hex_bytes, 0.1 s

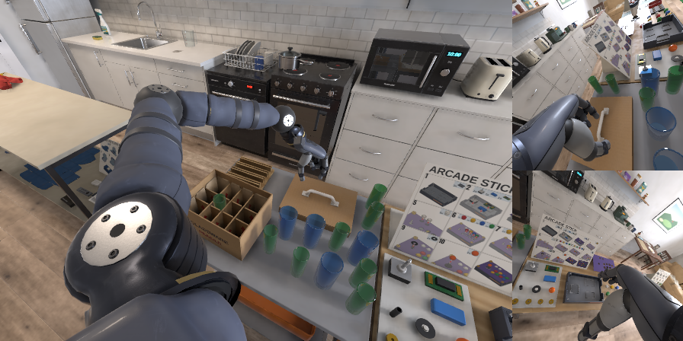R 452 205 -26, 0 100 0, 81 0 58, 96, tips 15 -12 123, 21 106 124, 4 106 125, -13 107 122, -28 104 102. L 181 486 510, 2 99 -16, -99 -1 -15, 29, tips 15 -17 124, 15 -77 126, 7 -44 74, -10 -40 66, -21 -39 60. Base. Head 54 42. Camera 1475, 0 67 74, 100 0 0

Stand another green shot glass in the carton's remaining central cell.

80080080080080080000080080080080080080080080080080080080080080080082D6D97FD80F7FC72EB3F800800800800800800800800800800800800800800800800800800800800
